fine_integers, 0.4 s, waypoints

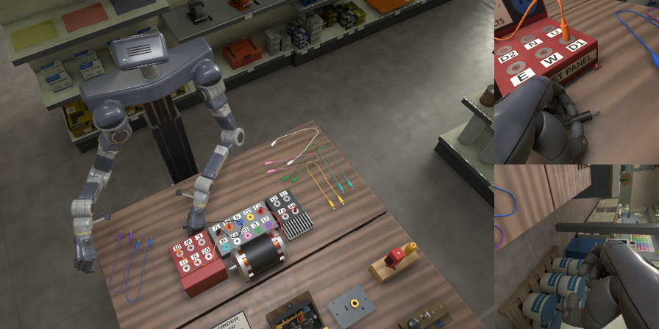R 451 -549 203, 12 -67 -73, 98 18 0, 14, tips 17 26 107, 17 68 108, 6 43 74, -10 40 66, -21 39 59. L 408 -128 -4, -17 -42 -89, -93 37 0, 0, tips 18 -35 106, 18 -58 107, 7 -44 70, -10 -40 63, -21 -40 56. Base. Camera 1181 -140 1587, -50 22 -84, 48 88 -5
45143,-54912,20254,16024,19138,-6250,1446,1718,2617,10679,1708,6803,10787,578,4322,7418,-986,4013,6573,-2134,3927,5946,40797,-12827,-413,15329,-22612,3671,35,1782,-3534,10556,1841,-5754,10723,664,-4382,7046,-990,-4017,6277,-2090,-3966,5625,0,0,0

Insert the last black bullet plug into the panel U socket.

45165,-54887,20286,16023,19136,-6252,1470,1687,2558,10696,1723,6755,10820,572,4336,7443,-992,4008,6538,-2066,3884,5873,41023,-12731,2486,15333,-22603,3637,0,1831,-4250,10168,1987,-4962,10339,668,-4386,6544,-985,-4011,5880,-2080,-3956,5338,10,-6,1
